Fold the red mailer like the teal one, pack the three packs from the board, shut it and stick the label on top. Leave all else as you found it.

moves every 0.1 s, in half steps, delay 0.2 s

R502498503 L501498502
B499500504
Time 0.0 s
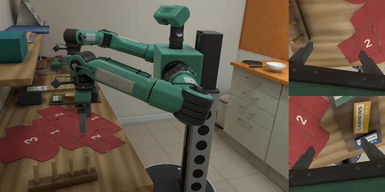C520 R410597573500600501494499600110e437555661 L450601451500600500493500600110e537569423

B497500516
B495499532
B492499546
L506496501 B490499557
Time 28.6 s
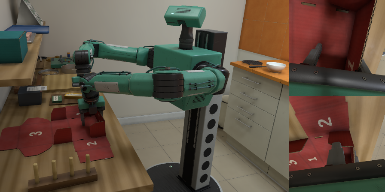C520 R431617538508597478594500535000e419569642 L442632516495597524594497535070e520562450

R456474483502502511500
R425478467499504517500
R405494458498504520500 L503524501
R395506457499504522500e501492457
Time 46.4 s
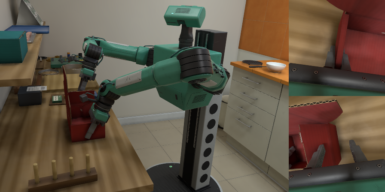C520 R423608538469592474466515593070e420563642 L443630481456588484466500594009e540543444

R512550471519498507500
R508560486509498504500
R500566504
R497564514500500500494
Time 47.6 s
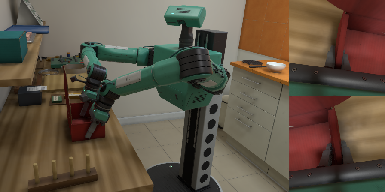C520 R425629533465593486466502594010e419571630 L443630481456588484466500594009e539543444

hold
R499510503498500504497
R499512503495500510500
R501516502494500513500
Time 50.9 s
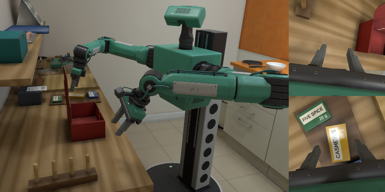C520 R401619597474597500500500600082e434570688 L476604451446583512468466588050e599558431

hold
hold
R503526501500502500497
R502552503
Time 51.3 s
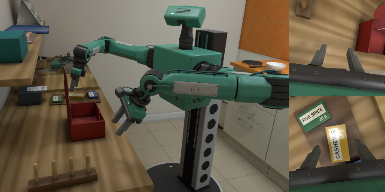C520 R401619597474597500500500600082e434570688 L476603450446583512468466588050e599558431

R502556503500502500497
R502544503
R503526501500500500497
hold
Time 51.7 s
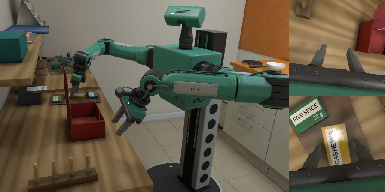C520 R401630597474597500502500600076e434573688 L476603450446583512468466588050e599558431

R503498501500500500497
hold
R501498502500500500497
hold
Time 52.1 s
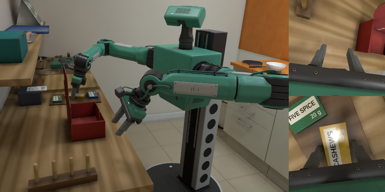C520 R401631597474597501502500600070e434574688 L476603450446583512468466588050e599558431

R501498502500500500497
hold
R503498501498500501497
hold
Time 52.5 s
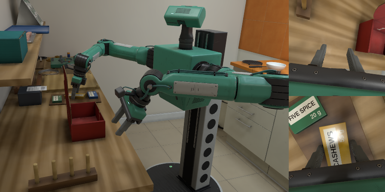C520 R401631597474597501502500600064e434574688 L476603450446583512468466588050e599558431

R501498502500500500497
hold
R500498500500500500497
hold
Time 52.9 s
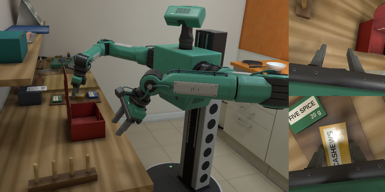C520 R401631597474597500502500600058e434574688 L476603450446583512468466588050e599558431

R503500501500500500497
hold
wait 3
R502452496
R506410487
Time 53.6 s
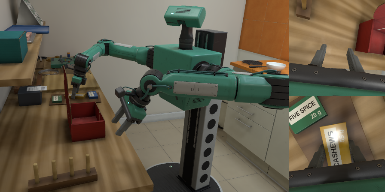C520 R401631597474597500502500600055e434574688 L476603450446583512468466588050e599558431

R521416454500496500500
R535448421500492500500e466468431
R540466402501490502500
R542474398501490502500
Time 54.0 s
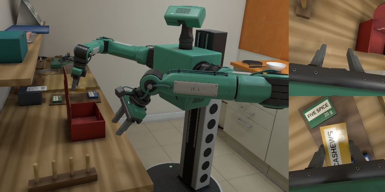C520 R405616587475597499499500600055e430568680 L476603450446583512468466588050e599558431

R543476400500490500500
R543478400499490498500
R545482399499488498500
R545488399498488501500e486482395
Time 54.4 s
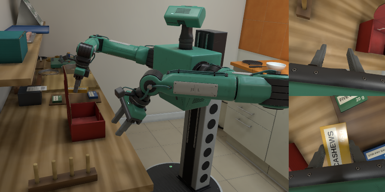C520 R414611565475597498491500600055e423563658 L476603450446583512468466588050e599558431

R545494399498488501500e492482394
R545496399500488500500
R545500399500488500500
R544500397498488501500
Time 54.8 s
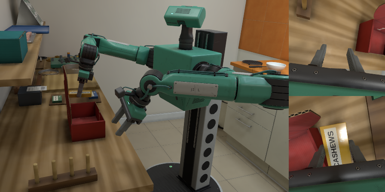C520 R423609542475597496482499598055e420560636 L476603450446583512468466588050e599558431

R545500399498488501500
R545500399497488499500
R544500401497488499500
R541500408498488501500 L500498504
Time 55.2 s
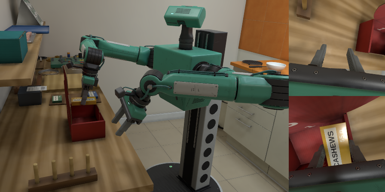C520 R432610519475597494474499596055e423559613 L476603450446583512468466588050e599558431

R535500421498490501500
R527498441498494501500
R514498470500496500500
R505498492
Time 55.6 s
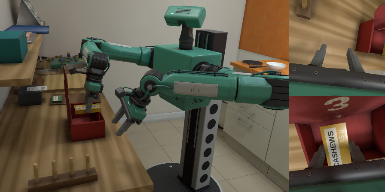C520 R440610501476597492467500594055e429560596 L476604450446583512468466588050e599558431

hold
hold
hold
hold
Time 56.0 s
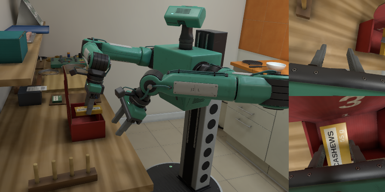C520 R440610500476597492466499594055e430560594 L476603450446583512468466588050e599558431

hold
R500496504
hold
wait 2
R493524500
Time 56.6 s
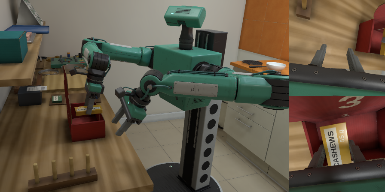C520 R440610500476597492466499594055e429560594 L476604450446583512468466588050e599558431

R485548495
R480558494
R482556495
R488556496
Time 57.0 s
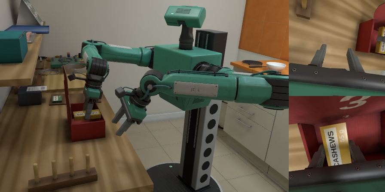C520 R438619499476597492466499594055e429564594 L476604450446583512468466588050e599558431

R494552499
R498544501
R499532503498500501513
R502514503
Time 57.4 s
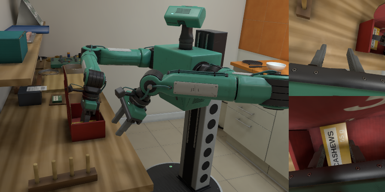C520 R436630498476597492466499594055e429571593 L476604450446583512468466588050e599558431

R500502504
hold
hold
R501498502
hold
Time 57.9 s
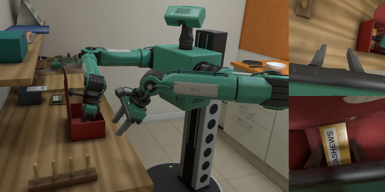C520 R436632498475597491466500594068e428572593 L476604450446583512468466588050e599558431

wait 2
R506446506
R512398511
R515386528500508500500
R512410554500520500503
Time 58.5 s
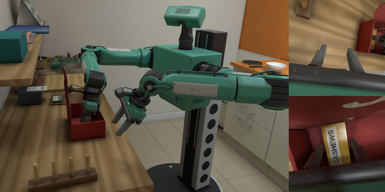C520 R437622498475597491466500594068e428566594 L476604450446583512468466588050e599558431

R502446589499536498500
R491480617499548498500e474482583
R484496628502554499500e476488589
R485498630502556499500e479492591
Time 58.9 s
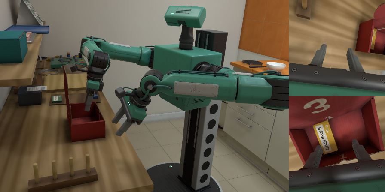C520 R437609516474597497490501599071e425558607 L476604450446583512468466588050e599558431

R487498629502556499500
R488500631502556499503
R485504630502554499500
R483510631502554499504
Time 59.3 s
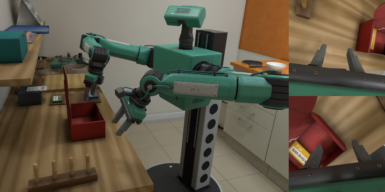C520 R434609543475597507530500595071e421557628 L476604450446583512468466588050e599558431

R484516628502556499500
R483522627502556499500e510512610
R483524627502554499500
R485522626500554500500
